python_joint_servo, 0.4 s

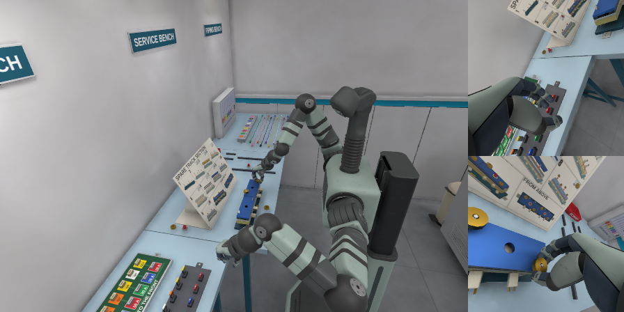R joints 152 7 30 132 49 1 44, 440 -198 83, 0 0 -100, 82 -57 0, 17, tips 11 23 104, 20 53 105, 6 53 105, -8 33 52. L joints 146 84 63 112 78 -14 -83, 428 373 152, 0 0 -100, -90 43 0, 24, tips 13 -21 104, 19 -57 105, 5 -57 105, -8 -34 55. Torso joints 671. Base. Camera 234 893 842, 26 -84 -48, -96 -26 -6
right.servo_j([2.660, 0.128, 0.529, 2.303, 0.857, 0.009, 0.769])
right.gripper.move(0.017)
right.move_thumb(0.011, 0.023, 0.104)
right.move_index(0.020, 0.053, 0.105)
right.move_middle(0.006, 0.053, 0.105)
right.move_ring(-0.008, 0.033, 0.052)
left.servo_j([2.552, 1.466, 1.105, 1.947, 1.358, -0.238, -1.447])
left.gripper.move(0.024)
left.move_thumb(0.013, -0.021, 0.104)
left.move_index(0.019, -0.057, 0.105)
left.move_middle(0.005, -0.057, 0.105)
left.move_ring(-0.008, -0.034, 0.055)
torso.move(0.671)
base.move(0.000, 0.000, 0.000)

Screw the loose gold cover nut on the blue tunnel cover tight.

right.servo_j([2.514, -0.080, 0.552, 1.959, 1.083, -0.585, 1.362])
right.gripper.move(0.000)
right.move_thumb(0.017, 0.043, 0.097)
right.move_index(0.018, 0.042, 0.101)
right.move_middle(0.004, 0.042, 0.100)
right.move_ring(-0.008, 0.034, 0.049)
left.servo_j([2.554, 1.467, 1.106, 1.951, 1.360, -0.237, -1.444])
left.move_middle(0.005, -0.057, 0.104)
